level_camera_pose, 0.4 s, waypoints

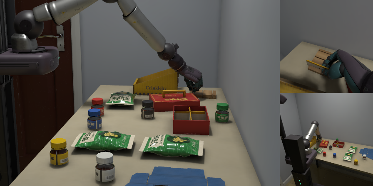R 244 417 1771, 8 90 43, 98 0 -19, 1, tips 15 36 125, 24 53 126, 6 53 125, -10 40 66, -21 39 60. Base. Camera 458, 0 24 97, 100 0 0
R561604693508590543598500481001t500500500i500500500m500500500r500500500l500500500 B500500500

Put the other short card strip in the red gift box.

R561601693509590543598500480000t501511497m500494498r500500496l501501496 B500499500
